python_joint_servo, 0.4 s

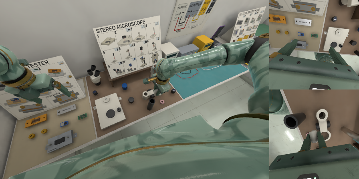R joints 90 55 -111 124 95 -84 0, 367 -232 113, -1 0 -100, 99 13 -1, 23. L joints 96 63 -91 123 122 -108 94, 406 276 247, 2 0 -100, 1 -100 0, 110. Torso joints 335. Base. Camera 133 -19 604, 50 -15 -85, -28 -96 0
right.servo_j([1.569, 0.953, -1.942, 2.160, 1.658, -1.459, -0.005])
right.gripper.move(0.023)
left.servo_j([1.681, 1.107, -1.582, 2.140, 2.137, -1.878, 1.641])
left.gripper.move(0.110)
torso.move(0.335)
base.move(0.000, 0.000, 0.000)

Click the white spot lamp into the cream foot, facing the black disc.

right.servo_j([1.622, 0.641, -1.889, 2.024, 1.800, -1.516, 0.162])
right.gripper.move(0.000)
left.servo_j([1.680, 1.108, -1.582, 2.140, 2.137, -1.877, 1.639])
